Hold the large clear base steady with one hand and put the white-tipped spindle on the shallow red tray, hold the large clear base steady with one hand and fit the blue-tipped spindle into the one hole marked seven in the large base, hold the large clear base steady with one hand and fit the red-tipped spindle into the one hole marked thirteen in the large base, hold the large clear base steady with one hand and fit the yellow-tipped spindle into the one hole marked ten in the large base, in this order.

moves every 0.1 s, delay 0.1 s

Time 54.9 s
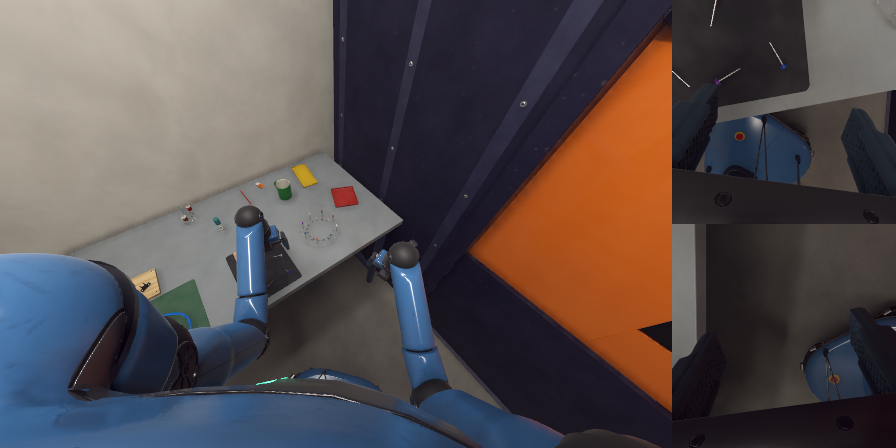C551 R542681343497596529579520442094e554652252 L443681366507599514595489528094e448650283 E513551

hold
B501499502
B505496509
B509492517
B514487525
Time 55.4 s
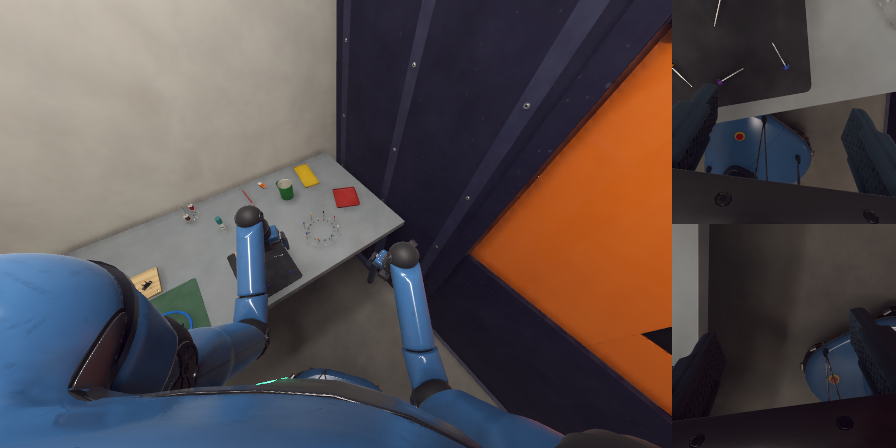C551 R543680344497595529579521442094e554652252 L443681366508599515595489528094e448650284 E513551

B518483533
B523480541
B526478548
B530475554
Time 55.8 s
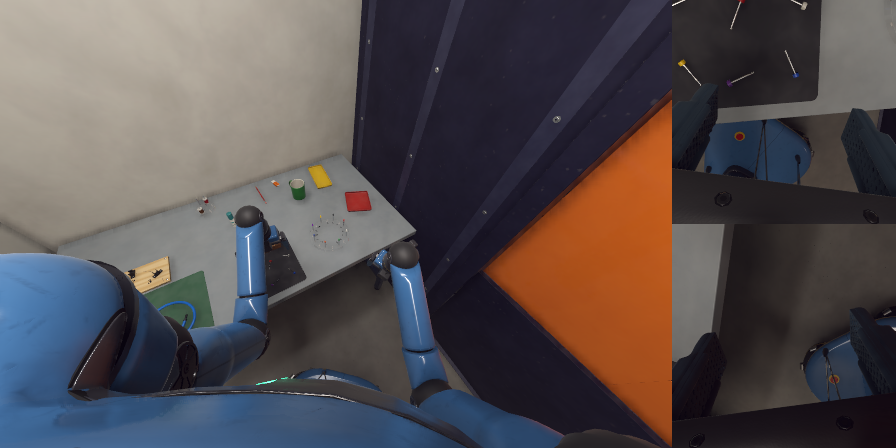C551 R542680343497596529579521442094e552652250 L443681366508599514595489528094e447650283 E513551

B532473559
B535471563
B537470566
B538469568
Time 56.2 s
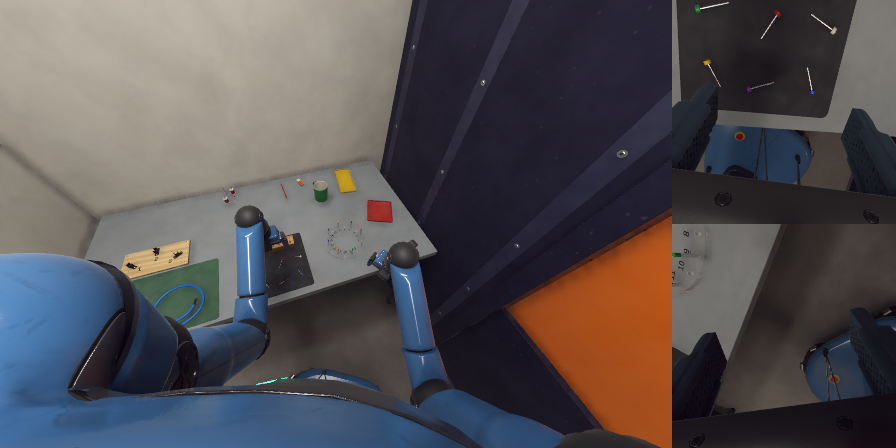C551 R542680343497596529579521442094e554652252 L443681366508599514595489528094e448650283 E513551

B538469569
B538468569
B537469567
B536471565
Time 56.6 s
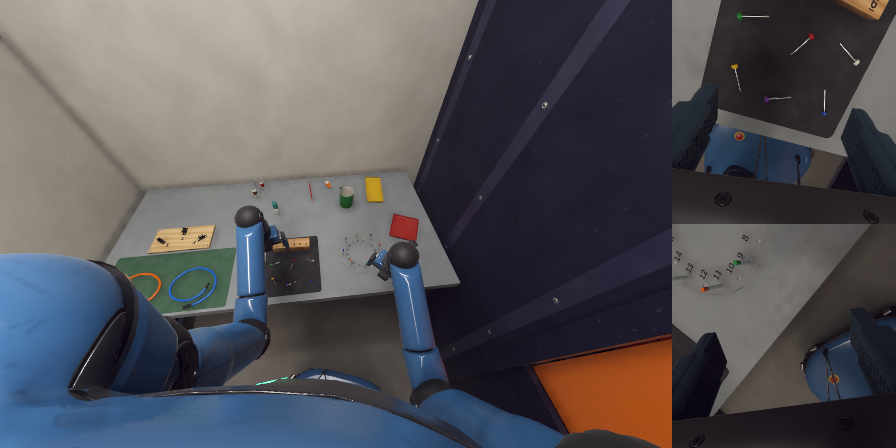C551 R542681343496596529579521442094e553652252 L443681366507599514595489528094e447650283 E513551

B534472562
B531473557
B528476552
B525479546
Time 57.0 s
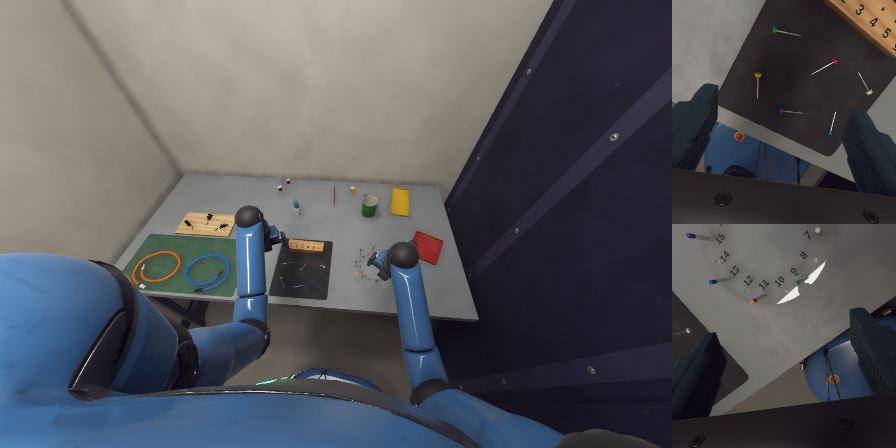C551 R542681343496596529579520442094e552652249 L443681366507599514595489528094e447650283 E513551

B521482539
B517485531
B512489523
R499499499 B508493514
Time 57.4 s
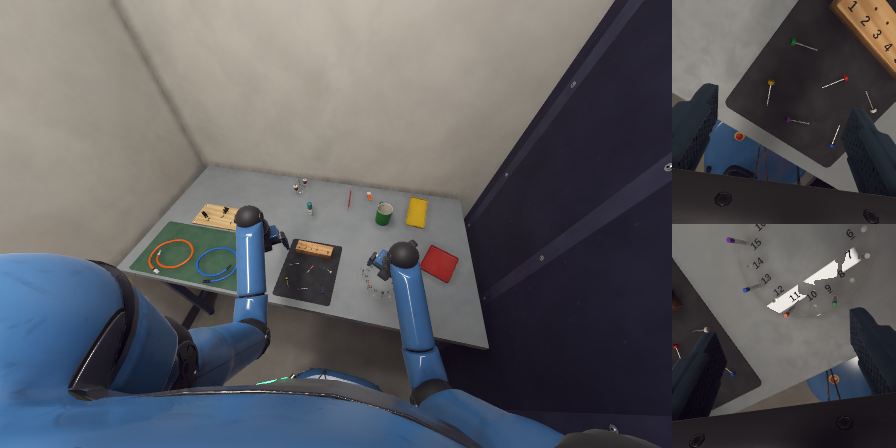C551 R542681343496596529579520442094e553652250 L443681366507599514595489528094e447650283 E513551

B503497506
hold
hold
hold
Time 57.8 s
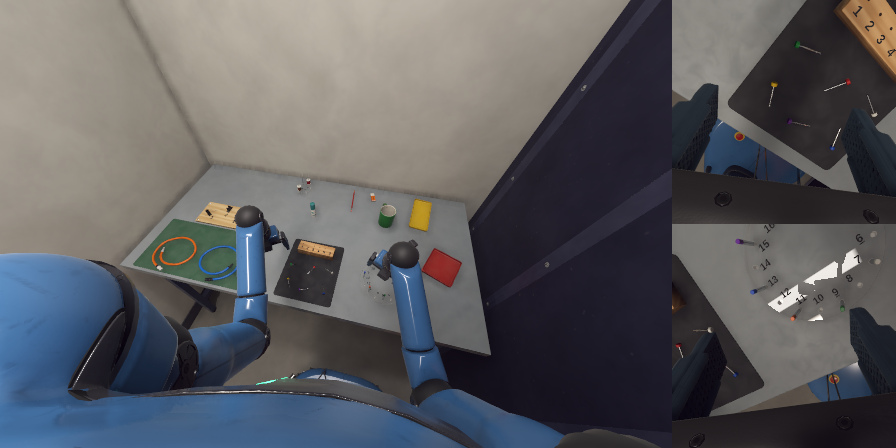C551 R542680343497596529579520442094e554652252 L443681366508599514595489528094e448650283 E513551

hold
hold
E499500
E483500
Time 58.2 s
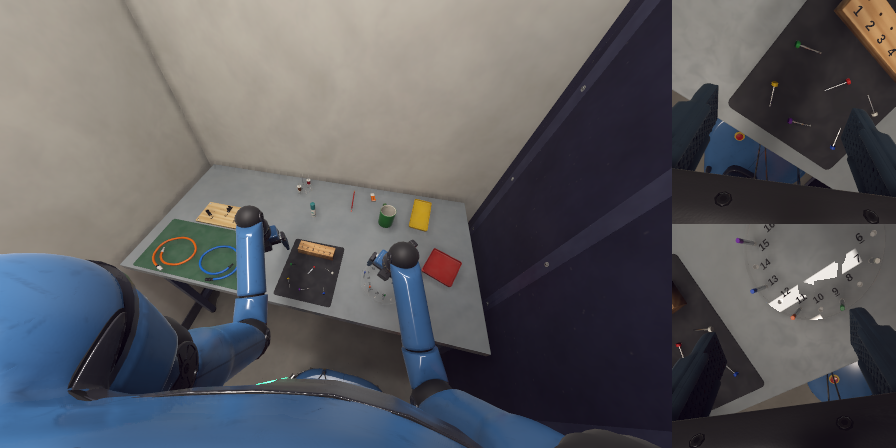C551 R542681343496596529579521442094e553652251 L443681366507599514595489528094e447650283 E512551

E455501
E424502
E405502
E406502
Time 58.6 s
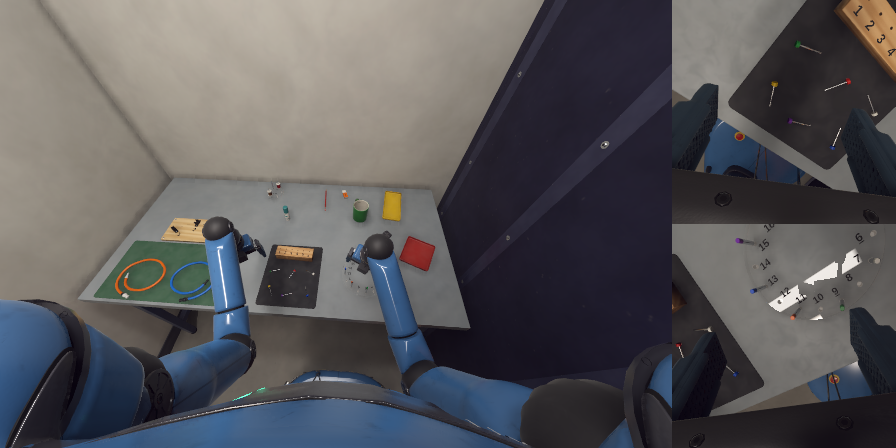C551 R518680350490596528589520460094e549652263 L416681351504599516587489547094e438650271 E500551

E429501
hold
hold
hold
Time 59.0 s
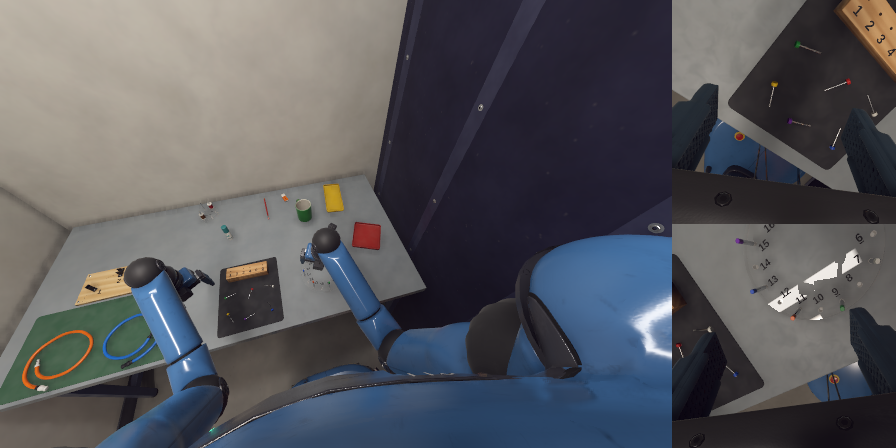C551 R484680350483596524597520488094e538652275 L386681322500599516570489571094e430650251 E484552

hold
hold
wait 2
R501500500499503501500 L503500500
R503500500498507503496 L506500500500501501495
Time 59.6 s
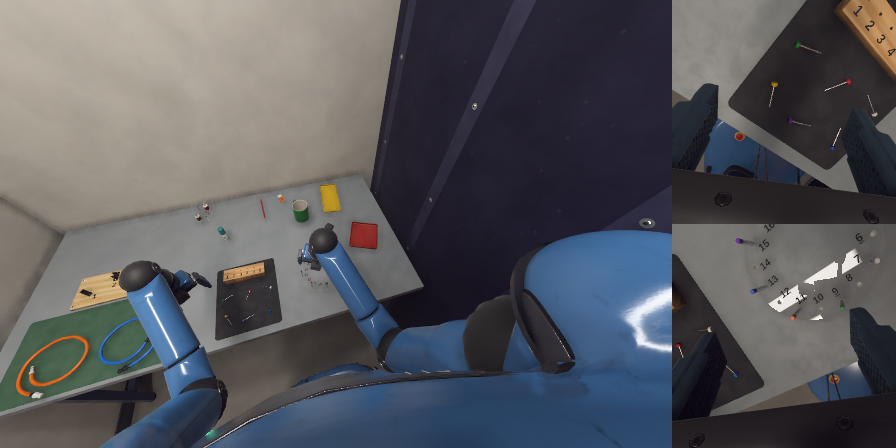C551 R483680350482596523597521487094e538652276 L385681321500599516569489571094e430650250 E483552

R505500500495514505500 L511500501501502503500
R507500500493520507491 L516499502502502504489
R510501500490528509500 L523500503502503505500
R513501500488535511493 L528501503503504506491
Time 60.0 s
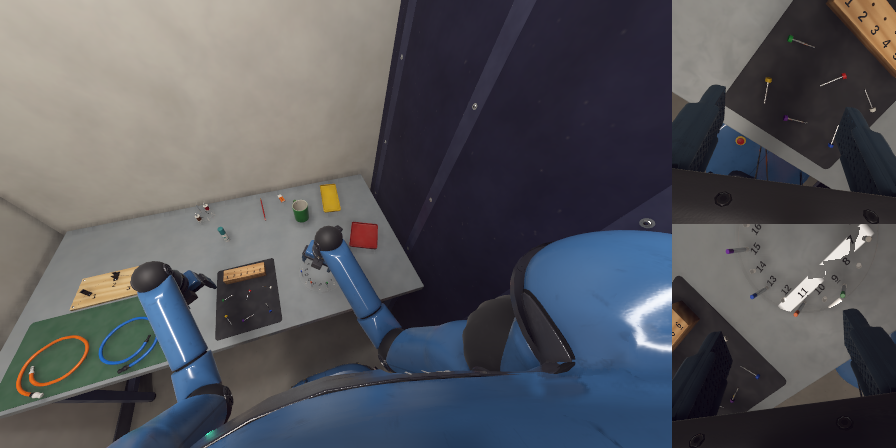C551 R486681350479596519585528456085e539652276 L393681321494598518572491568083e435652247 E483552

R515501500485541513500 L533501503504505506500
R516501500482546514494 L537500504504506507492
R516501501480548514500 L539500505505507508500
R515501501479548513493 L539501505506508507492
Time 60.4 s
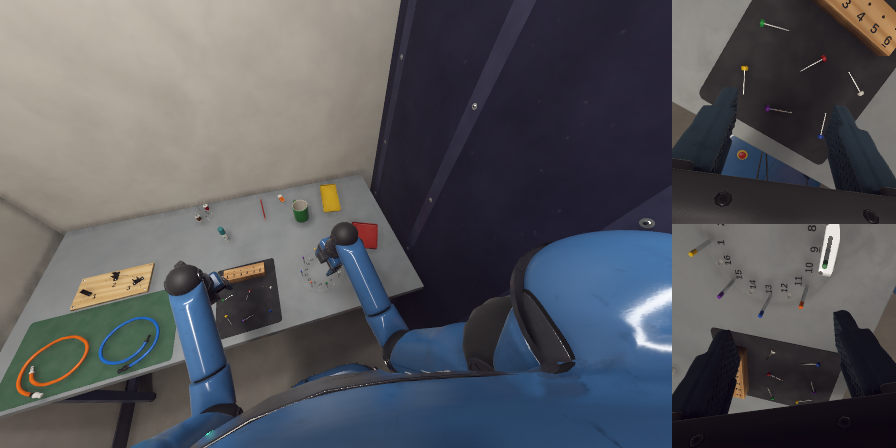C551 R492681350469594512531522407072e542653275 L408681323485596526579496561067e442653238 E483552

R516501501478548513500 L539501505506508506500
R516500501477548513493 L539501506507508506492
R516500501476548512500 L540501506507508506500
R515500501475548512494 L540500505508509506492
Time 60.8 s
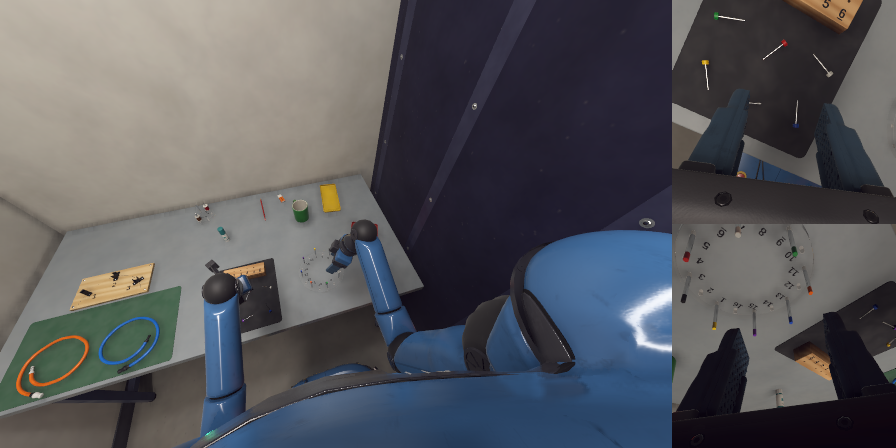C551 R499682350457590507457487411058e545653273 L426682326480591537586499551051e445654228 E483552

R515500501474547512500 L540500505508510505500
R516501502473546512493 L540500506508510504492
R516501502472545513500 L540500506509510504500
R515500502471545513493 L541500506509511504492
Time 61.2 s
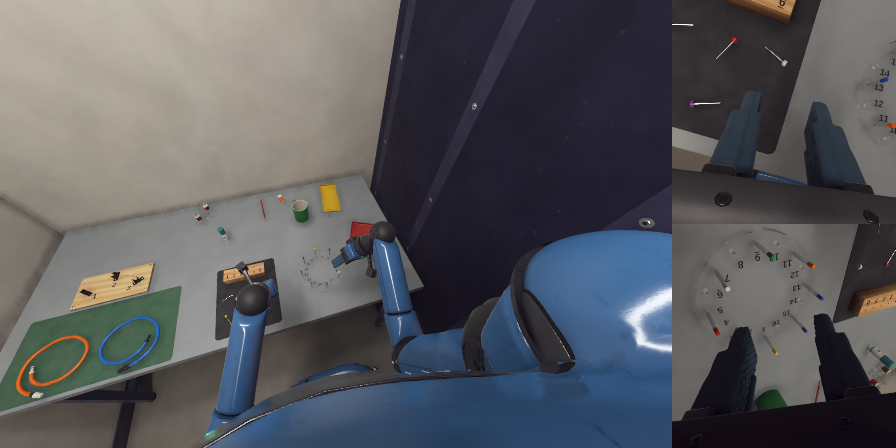C551 R506682351444583506420448472045e548653271 L444682328479583551593500537035e444653222 E483552

R515500503470544513500 L541500506509511503500
R516500503469543514494 L541500506509511502492
R516499503468542515500 L542500505509512502500
R516499503467541516493 L542500505510513502492
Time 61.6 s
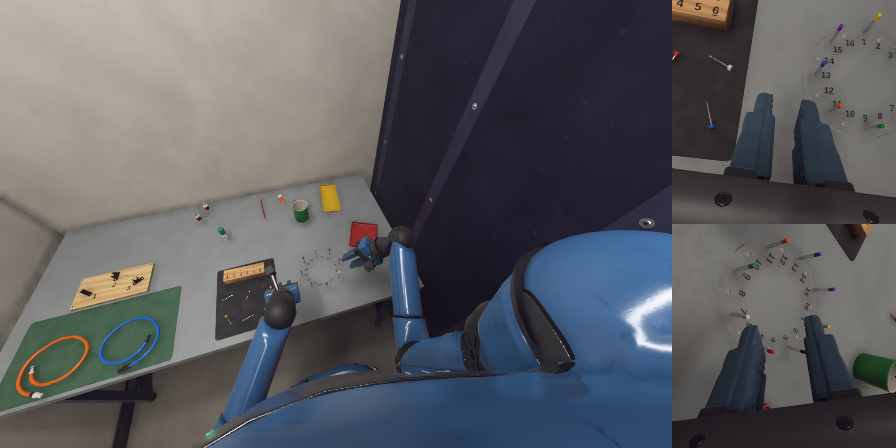C551 R513682352432573511441437551032e549654268 L463682330486574565598501520019e441653219 E483552

R516500503467539516500 L542500506510513501500
R516500503467537517495 L542500506509514500496
R514499503468534517500 L538499505508513500500
R512499503472529515497 L533499504508511500495
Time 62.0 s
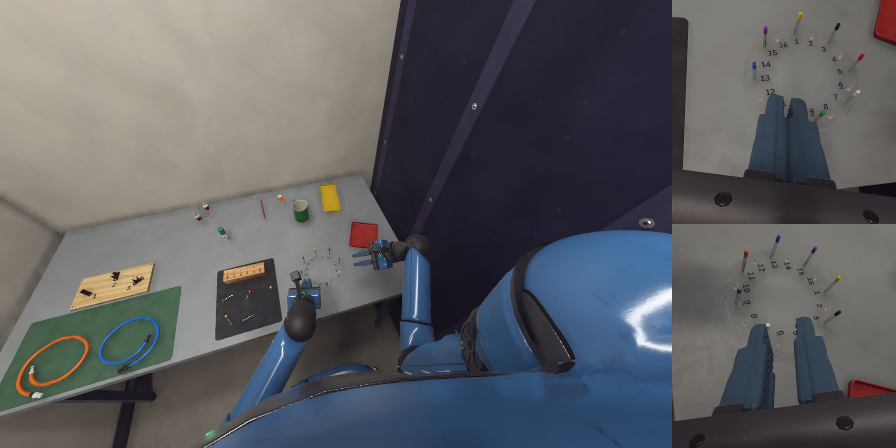C551 R520681354423560519498468595020e549654265 L481682333499564577600501501004e439653220 E483552

R510500502477522512500 L527499503506509499500
R508499502483517510500 L521499502504508499500
R505499501489511507500 L514500502503505499500
R503500500493506504500 L508500501502503499500
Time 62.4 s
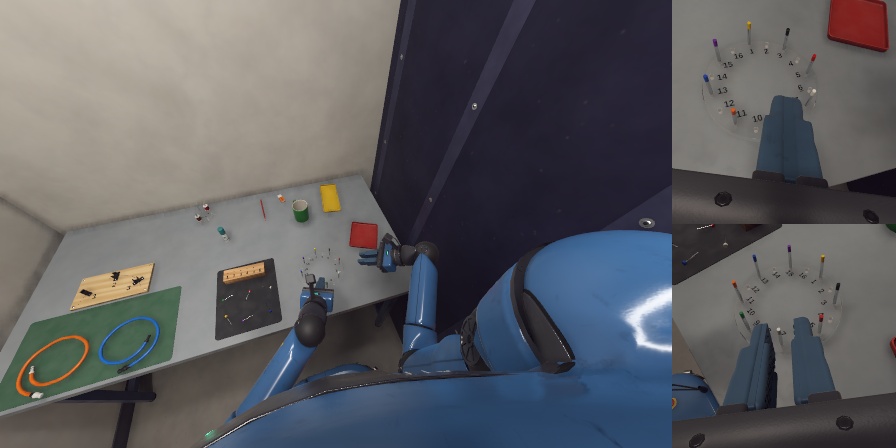C551 R524681355419554524527497596017e549654264 L490681334508558581599500490000e439653221 E483552

R501500500497503502500 L504500500501502500500
hold
R500500500500500500500
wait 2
R500505500e500505500 L499505500e500505500
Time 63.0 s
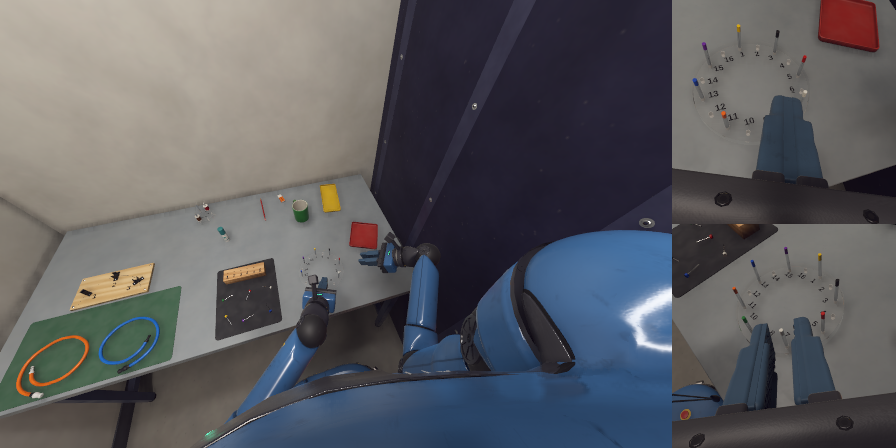C551 R524681355419553525530500596017e549654263 L492681334510557581599500488000e439653221 E483552

R500513500e500513500 L499513500e500513500
R500520500e500519500 L500520500e500519500
R500524500e500521500 L500524500e500521500
R500524500e500521500 L500524500e500521500
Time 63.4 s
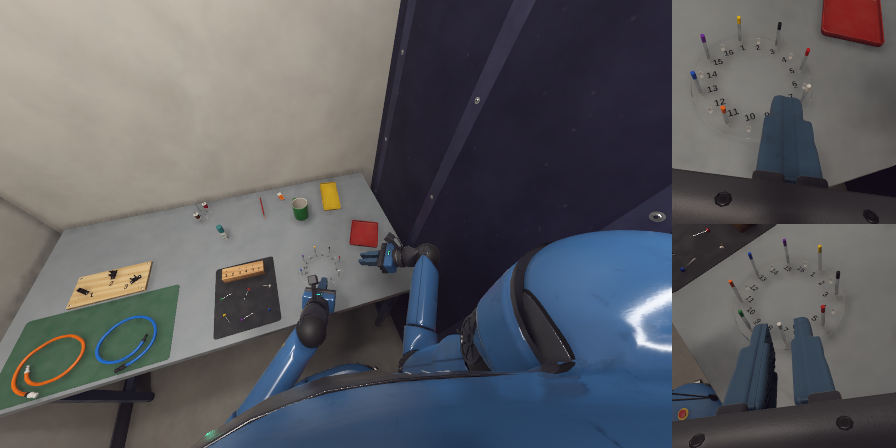C551 R524682355419553525530500596017e549655263 L491682334510558581599500488000e439654221 E483552

R500521500e500520500 L500521500e500520500
R500518500e500520500 L500517500e500520500
R500512500e500519500 L500511500e500519501
L500504500
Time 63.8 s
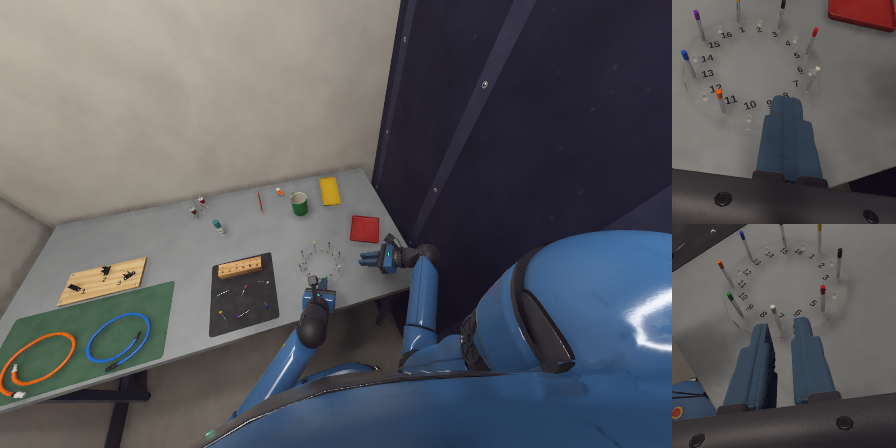C551 R524682355419553525530500596017e549655263 L491682334510558581599500488000e439654221 E483552

hold
hold
hold
hold
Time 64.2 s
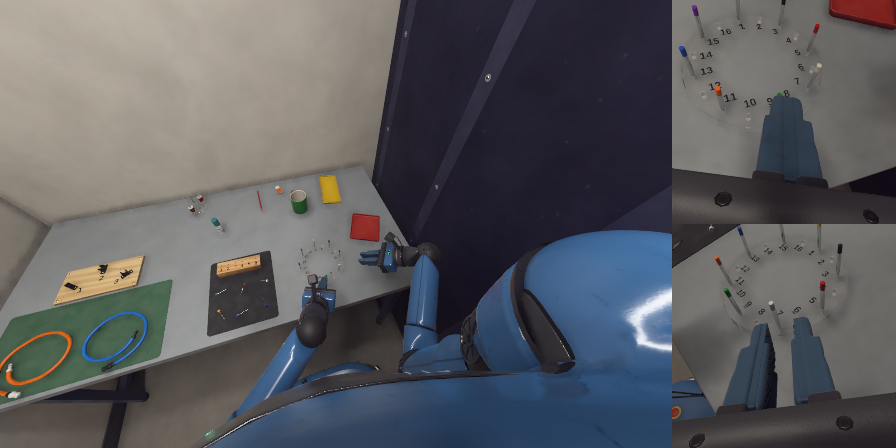C551 R524681355419553525530500596017e549654264 L491681334510558581599500488000e439653221 E483552

R495503500 L498502504500497500500
R489506500 L495503509500494500500
R483509500 L492505515500492500500
R479512500500501500500 L490506521500489500500
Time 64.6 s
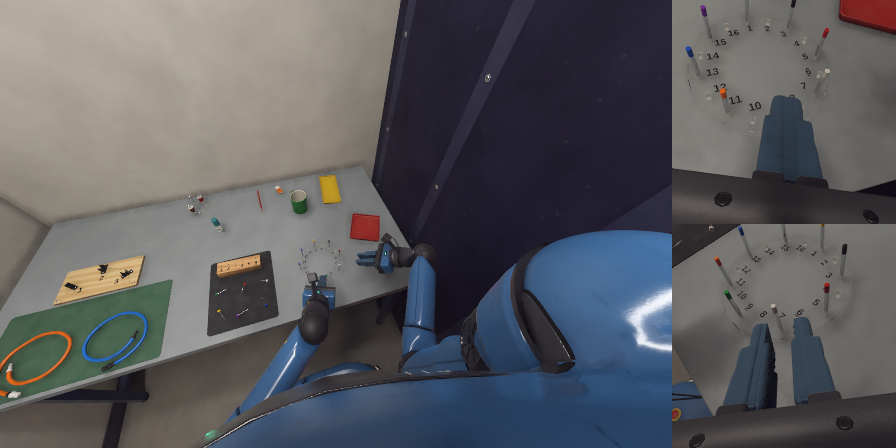C551 R520684355419553525529500596017e549654262 L489683338503557582600500496000e441654224 E483552

R478513500 L488508525500486500500
R479512500 L486510526500485500500
R484509500 L488516522500487500500
R489506499 L492522516500490500500
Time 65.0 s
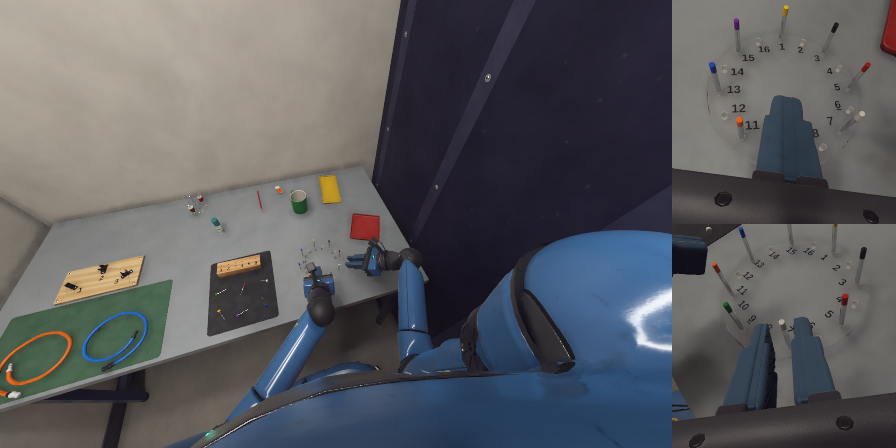C551 R512689355419553525530500595017e549654261 L484687348488557581599500515000e447654232 E483552

R494503499 L496527508
L498528501
L499526499
L500523499500500500500
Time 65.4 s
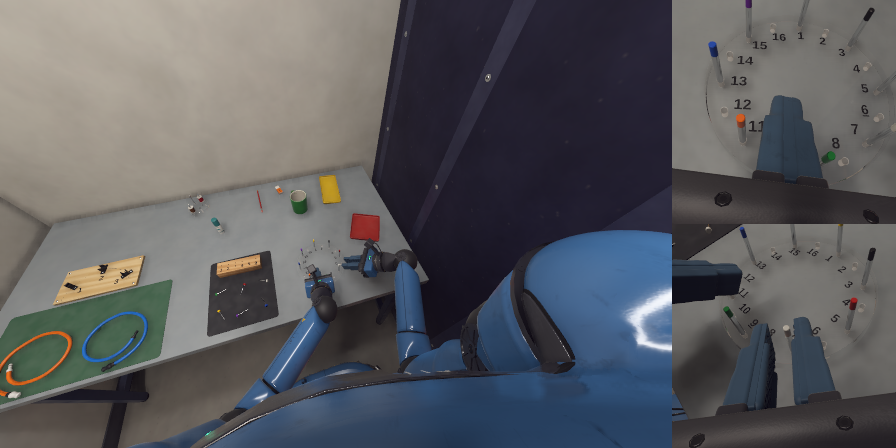C551 R509690355419553526530500595017e549654260 L483700351483557580598500521000e450653237 E483552

L501516499
L501510499
L500508500
L500507500
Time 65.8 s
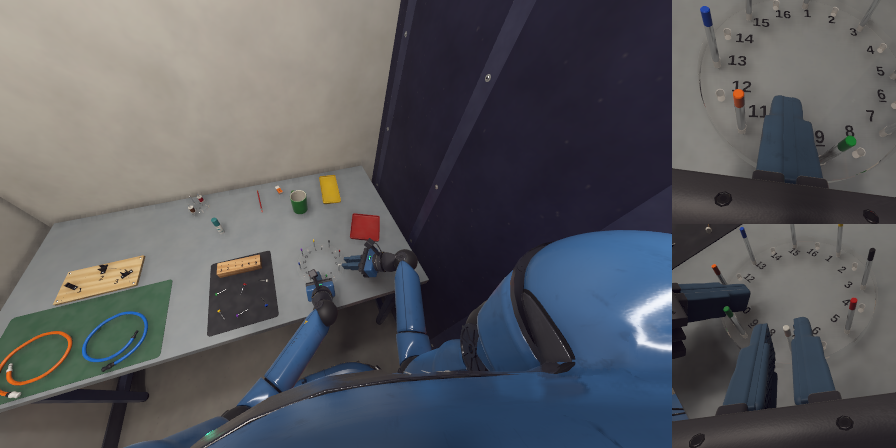C551 R509690355419553526530500595017e549654260 L483705351483557580598500521000e451653238 E483552

hold
hold
hold
hold
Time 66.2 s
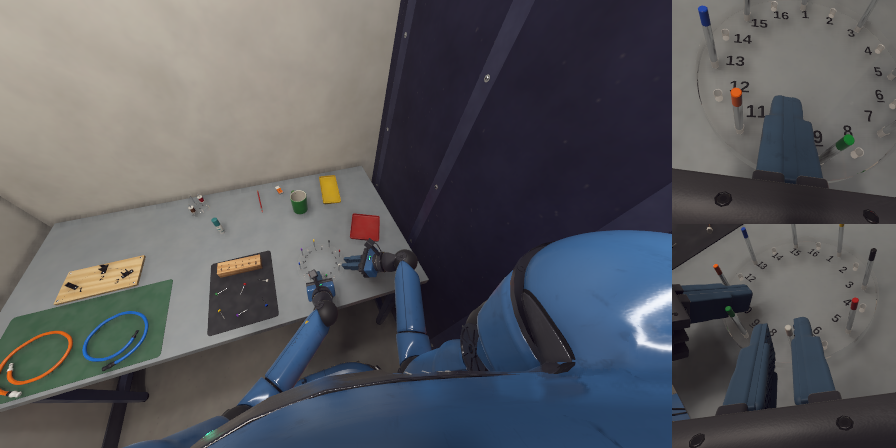C551 R509690355419553526530500595017e549654261 L483705351483556581598500521000e451653239 E483552

hold
R500500501
R500500502
hold
hold
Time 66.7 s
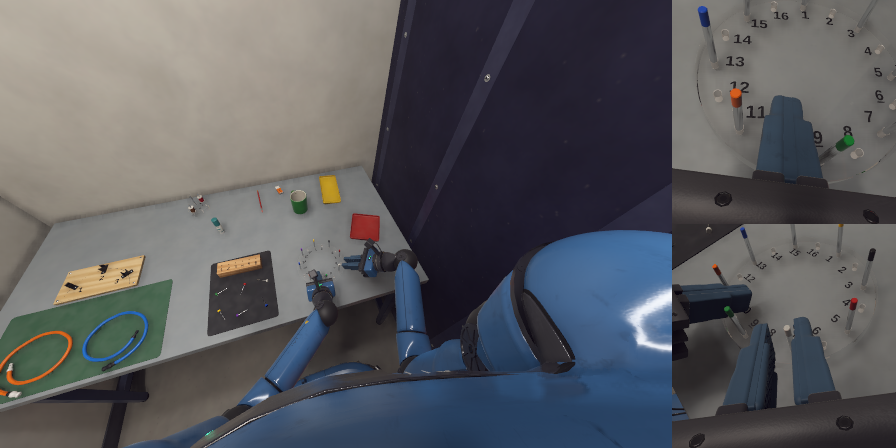C551 R510690355419553526530500595017e549654261 L483705351483556581598500521000e451653239 E483552

hold
R496506502
R492511503500501500500
R490515504
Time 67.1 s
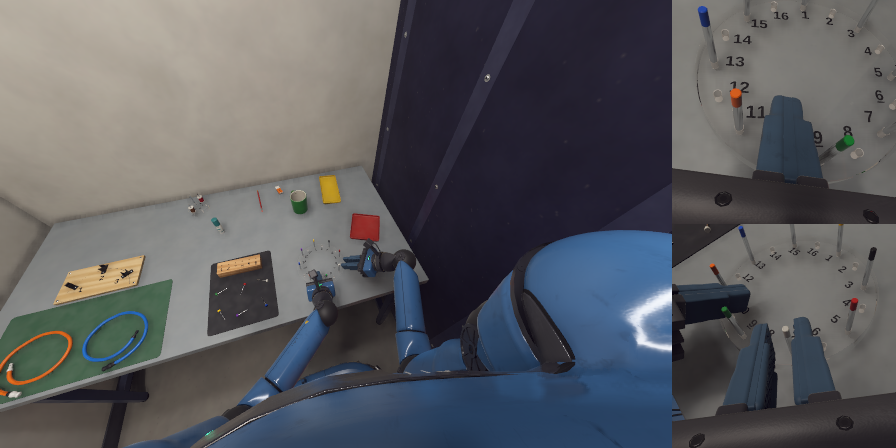C551 R508691356419553526530500595017e549654262 L483705351483556581598500521000e451653239 E483552

R489518504
R490516504
R492512503
R496506502
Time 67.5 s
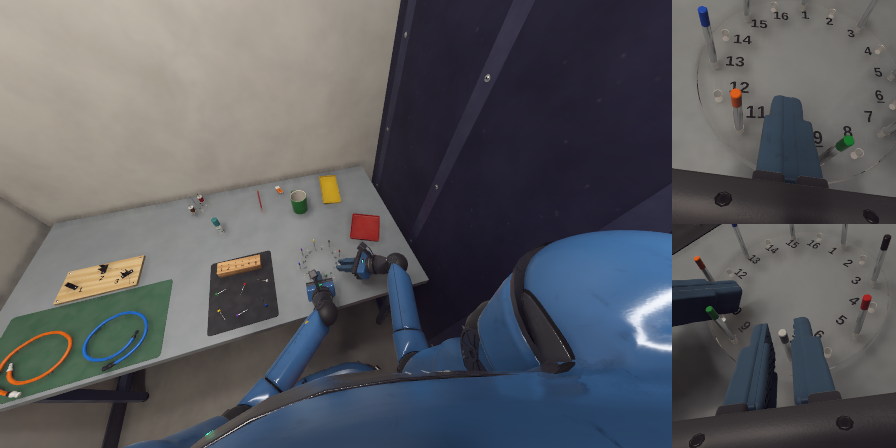C551 R504699357419553526531500595017e549654263 L483705351483556581598500521000e451653239 E483552

R499502501
hold
R500500501500500500483
hold
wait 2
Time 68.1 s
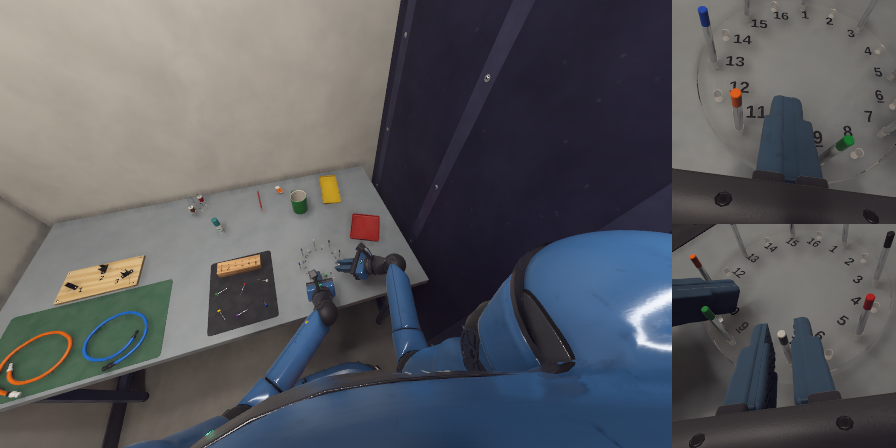C551 R503699357419553526531500595010e549654264 L483705351483556581598500521000e451653239 E483552

hold
hold
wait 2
R500499501
R500497501
